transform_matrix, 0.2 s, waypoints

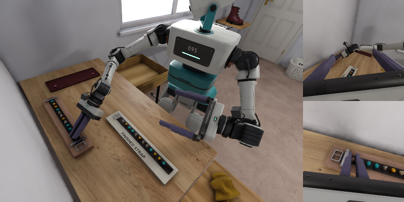R 714 -256 49, 77 -2 -64, -2 -100 0, 13. L 488 99 303, 16 -98 -7, -93 -17 33, 128. Base. Camera 862 252 692, -62 -39 -68, -60 80 8
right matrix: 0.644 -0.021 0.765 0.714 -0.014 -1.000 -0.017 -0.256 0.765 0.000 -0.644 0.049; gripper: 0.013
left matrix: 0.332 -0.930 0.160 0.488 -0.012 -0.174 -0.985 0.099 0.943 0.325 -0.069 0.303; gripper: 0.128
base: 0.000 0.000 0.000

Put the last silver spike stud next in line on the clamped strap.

right gripper: 0.000
left matrix: 0.333 -0.929 0.160 0.489 -0.012 -0.174 -0.985 0.099 0.943 0.326 -0.070 0.303
